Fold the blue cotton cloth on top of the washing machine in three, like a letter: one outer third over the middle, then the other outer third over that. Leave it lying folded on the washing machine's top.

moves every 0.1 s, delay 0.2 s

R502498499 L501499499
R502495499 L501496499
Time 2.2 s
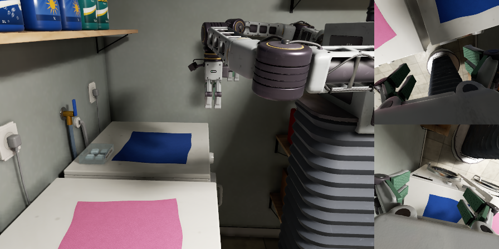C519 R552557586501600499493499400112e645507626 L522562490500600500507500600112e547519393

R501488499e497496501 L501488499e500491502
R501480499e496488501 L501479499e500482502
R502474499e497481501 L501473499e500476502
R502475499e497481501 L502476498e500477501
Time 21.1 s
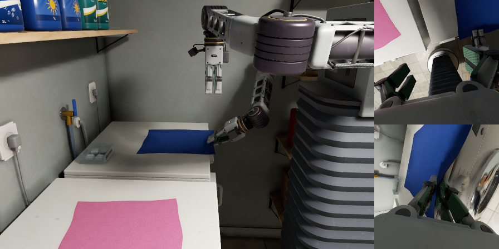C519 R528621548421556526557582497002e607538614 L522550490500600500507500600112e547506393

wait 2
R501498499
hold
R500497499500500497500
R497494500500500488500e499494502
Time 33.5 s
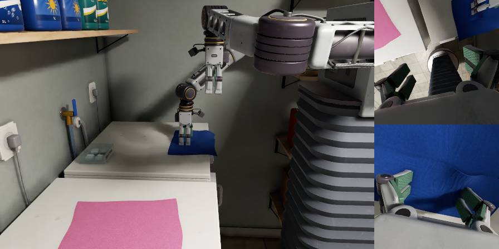C519 R498625562500600501492501400108e577512599 L522550490500600500507500600112e547506393

R508480498502485506500e509487510
R514478493505477509500e511482512
R519478488508471513500
R522481486511469514500
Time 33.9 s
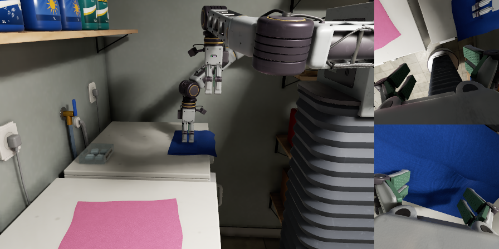C519 R501618561491600503515504401112e581507604 L522549490500600500507500600112e547506393

R523485486513470514500
R523488486514471514500
R523491486516472514500e506494504
R522495486518474513500
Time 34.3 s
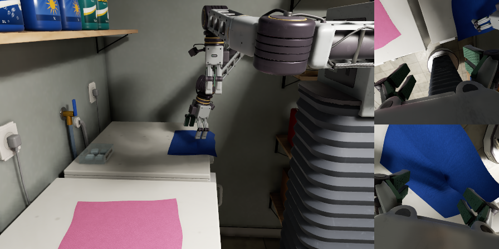C519 R511612556468594511552528419112e589502610 L522549490500600500507500600112e547506393

R521497486519476513500
R522499486521478513500
R523499487523478514500
R523500488523480514500
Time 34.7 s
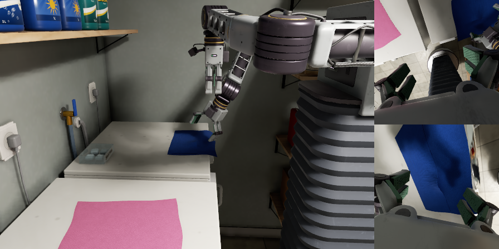C519 R520611550445581520568557454112e589502610 L522550490500600500507500600112e547506393

R520504492521484513500
R516507496516488511500e497528497
R511510499511493508500e506534503
R507512501506496506500e507529503
